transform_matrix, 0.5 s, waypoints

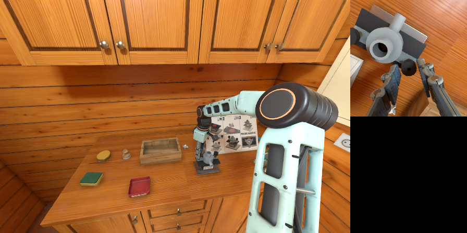R 536 21 127, 0 0 -100, -84 55 0, 33. Base. Camera 11 140 662, 88 5 -48, 6 -100 0
matrix: -0.550 -0.835 0.001 0.536 -0.835 0.550 0.004 0.021 -0.004 0.001 -1.000 0.127; gripper: 0.033
base: 0.000 0.000 0.000

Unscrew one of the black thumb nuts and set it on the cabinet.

matrix: -0.543 -0.840 0.002 0.536 -0.840 0.543 0.003 0.022 -0.003 0.000 -1.000 0.128; gripper: 0.000
